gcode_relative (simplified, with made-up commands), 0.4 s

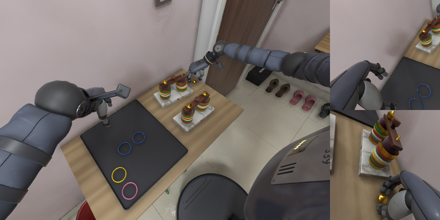R 600 -319 17, 0 0 -100, 64 77 0, 27, tips 15 26 124, 23 68 125, 6 67 125, -10 40 66, -21 39 60. L 540 199 252, 0 0 -100, -90 43 0, 64, tips 15 -7 124, 24 -86 126, 6 -86 126, -10 -40 66, -21 -38 59. Base. Camera 209 222 645, 45 -35 -82, -65 -76 -3

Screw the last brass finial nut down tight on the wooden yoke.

T1 G91 G1 X0.0 Y0.0 Z0.0 A0.0 B0.0 C0.0 S4.2
T1 M100 (thumb) 0.1 1.2 0.2
T1 M100 (index) 0.1 -1.9 0.2
T1 M100 (middle) 0.0 -2.5 0.3
T2 G91 G1 X0.0 Y0.0 Z0.0 A0.0 B0.0 C0.0 S64.2
